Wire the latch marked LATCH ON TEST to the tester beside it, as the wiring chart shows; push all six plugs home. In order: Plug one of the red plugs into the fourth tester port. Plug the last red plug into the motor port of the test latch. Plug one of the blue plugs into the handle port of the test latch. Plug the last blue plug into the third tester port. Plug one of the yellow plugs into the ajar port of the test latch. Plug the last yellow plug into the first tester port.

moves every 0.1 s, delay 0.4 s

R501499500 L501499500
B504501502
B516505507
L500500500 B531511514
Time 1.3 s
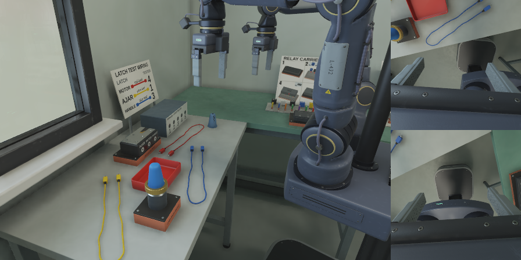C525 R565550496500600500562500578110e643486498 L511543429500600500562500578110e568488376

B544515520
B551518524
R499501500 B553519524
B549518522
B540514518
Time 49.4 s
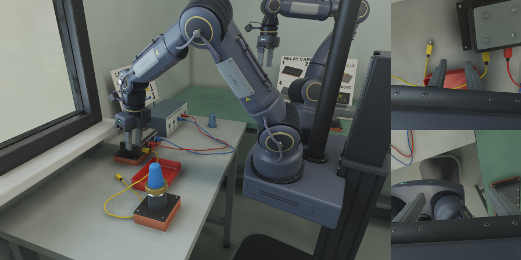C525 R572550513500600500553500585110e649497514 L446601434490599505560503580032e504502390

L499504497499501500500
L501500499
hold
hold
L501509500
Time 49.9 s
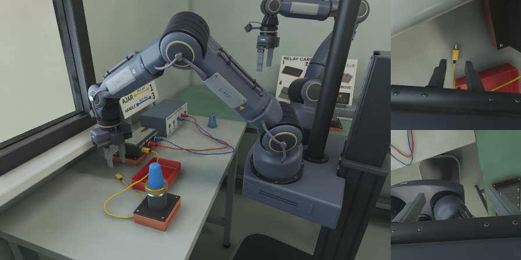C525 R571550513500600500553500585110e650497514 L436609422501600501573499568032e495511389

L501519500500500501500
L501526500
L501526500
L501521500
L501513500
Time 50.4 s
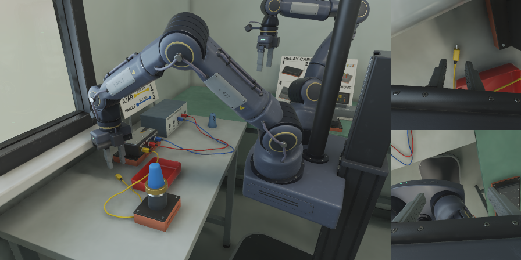C525 R572550513500600500553500585110e650497514 L436611422500600500573500568032e494512389

L501506500
hold
L501499500
hold
L501499500501500501468
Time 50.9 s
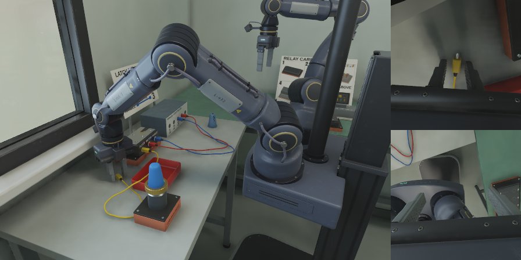C525 R571550513500600500553500585110e650497514 L436622422500600500573500568032e490517390

Le499501496
L501499500500500500500
hold
hold
hold
hold
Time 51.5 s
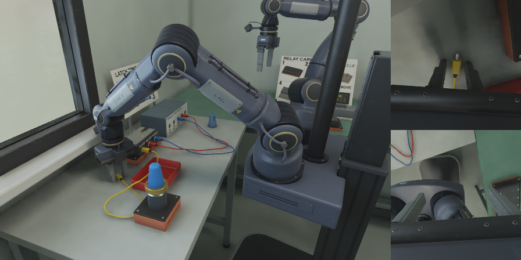C525 R572550513500600500553500585110e650497514 L436623422499600501573500568032e490517389

hold
L501497500
L501487500
L501475500
L503462500500498500500
L507452502500497500500
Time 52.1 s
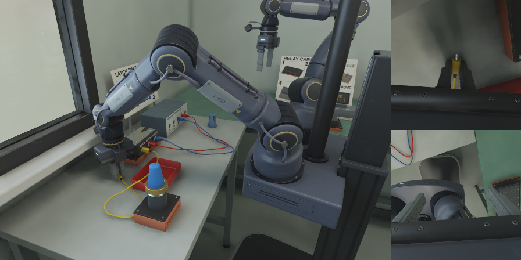C525 R571550513500600500553500585110e650497514 L436623423500600500573500568013e489517389

L516450505500496500500
L525453508500495500500
L536464512500494500500
L544476516500494499500
L547484521500494499500
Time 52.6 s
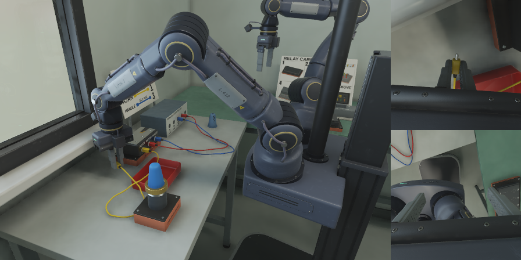C525 R571550513500600500553500585110e650497514 L437609423499600500572500570013e496510388

L547488526500494499500
L544492531500494500500
L539495537500494500500
L532498543500494499500
L524502547500494499500e487505518
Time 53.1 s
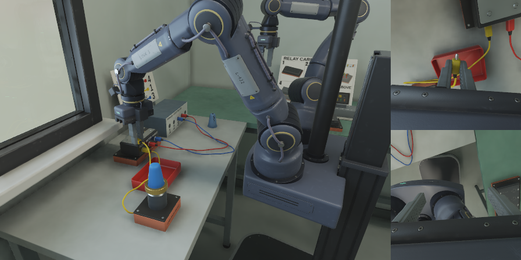C525 R572550513500600500553500585110e649497514 L456592430499600500564500577013e512497388

L518506551501494500500
L514509552501494500500
L512510552501494500500
L510511553501494500500
L508512552501494500500
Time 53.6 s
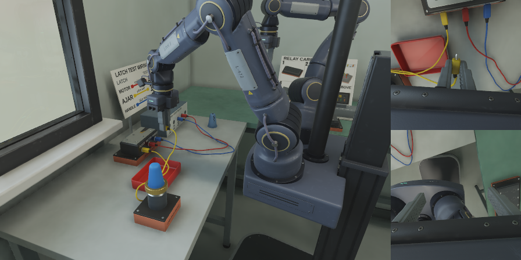C525 R572550513500600500553500585110e649497514 L474590451499600500555501584013e513495394

L507513551500494500500
L506516551500494500500
L504518549501494501500
L501525540501495501500
L498531529501496500500e490525530
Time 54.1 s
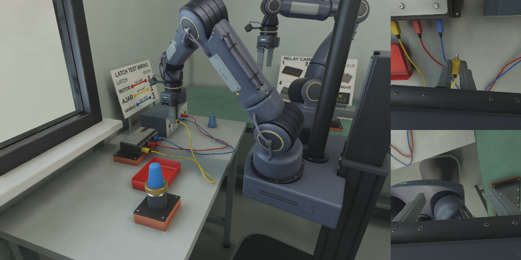C525 R572550513500600500553500585110e649497514 L480596479500600500545500589013e504501413

L496529515501497500500e490521518
L496520506
L498508501
L500502499
hold
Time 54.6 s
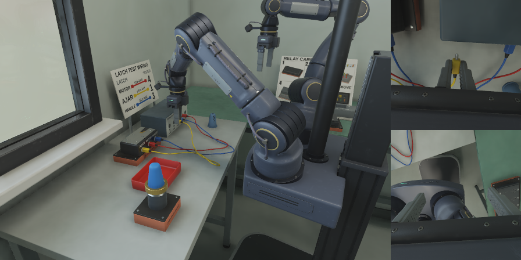C525 R572550514500600500553500585110e650497514 L481607502500600500536500593013e499513435

hold
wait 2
L500499498
hold
L500500498500499500500
hold
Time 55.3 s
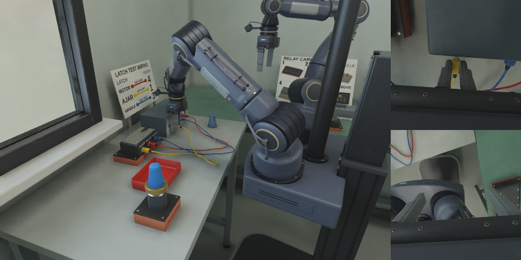C525 R572550513500600500553500585110e650497514 L480613504499600500535500594013e497516437

hold
hold
L497500501
L493500503500500499500
L492500503
L494500502
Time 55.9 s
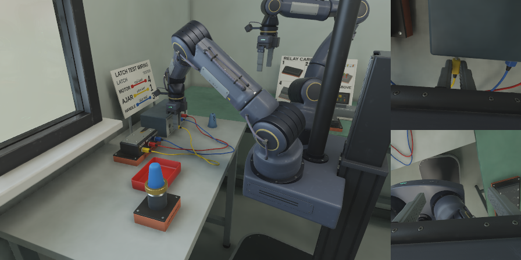C525 R572550513500600500553500585110e650497514 L479613503499600500534500594013e497516437

L494499502
L494499501
L492500502
L491500503
L490500503
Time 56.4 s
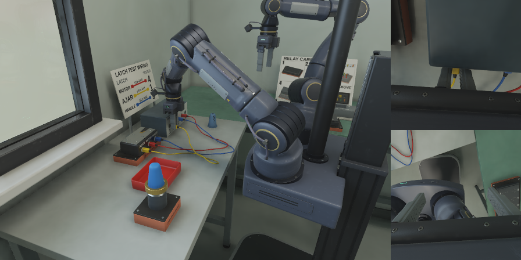C525 R572550513500600500553500585110e650497514 L476613505501600500534500594013e496518438

L489500503
hold
L491500503501500502500
hold
hold
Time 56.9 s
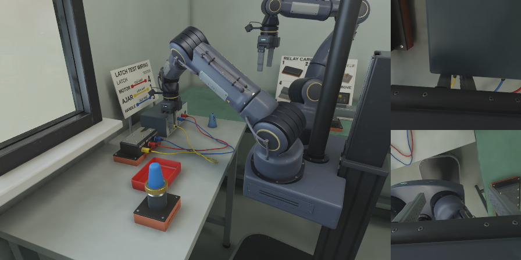C525 R572550513500600500553500585110e649497514 L474613505502600499534500594013e495520439

L497500500
L501500499
L502500498
hold
L502500498
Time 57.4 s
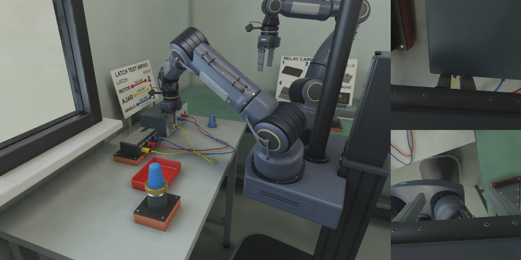C525 R572550513500600500553500585110e650497514 L474613505502600499534501594013e495521440

hold
L502500498500500500519
hold
hold
hold
hold
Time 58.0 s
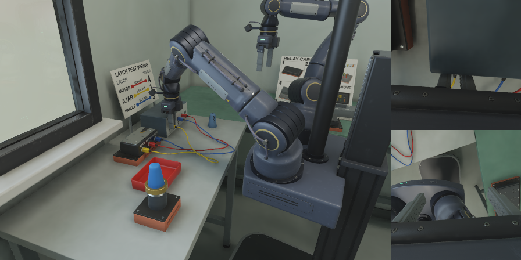C525 R571550514500600500553500585110e649497514 L474613505500600500534500594013e496519439

hold
L501497499
L502487499
L505475498
L510461496
L517454494
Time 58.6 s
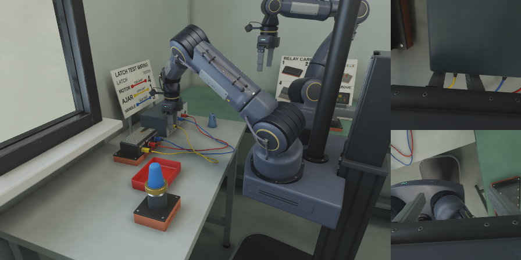C525 R572550513500600500553500585110e650497514 L475614505500600500534500594032e496519439

L526454490
L532461487
L529473488e512483484
L522482491
L512492495
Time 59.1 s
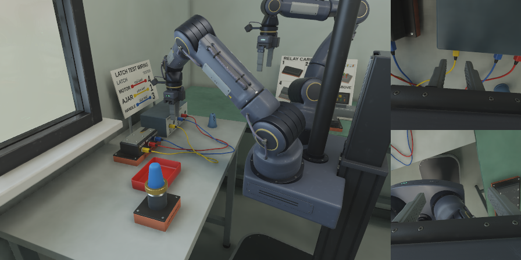C525 R572550513500600500553500585110e650497514 L479599504500600500534500594032e501511434

hold
L501499499
hold
hold
hold
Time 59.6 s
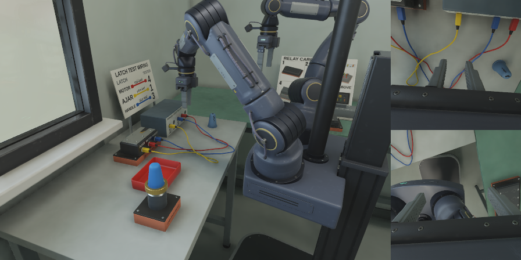C525 R572550513500600500553500585110e649497514 L491586499500600500534500594032e507502427

hold
hold
hold
hold
hold
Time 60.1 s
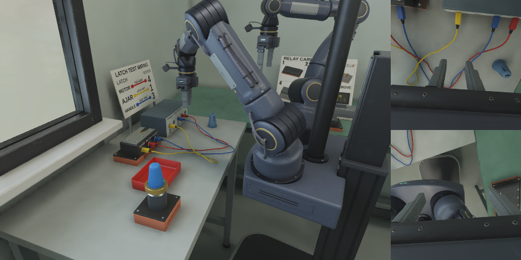C525 R572550513500600500553500585110e650497514 L491586499500600500534500594032e507502427

hold
hold
hold
hold
hold
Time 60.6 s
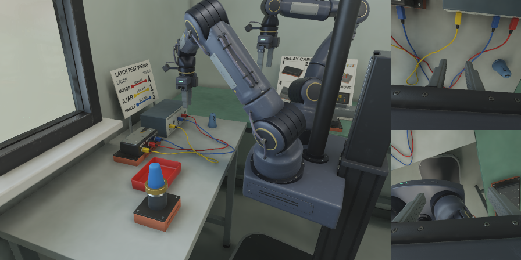C525 R572550513500600500553500585110e650497514 L491586499500600500534500594032e507502427

done
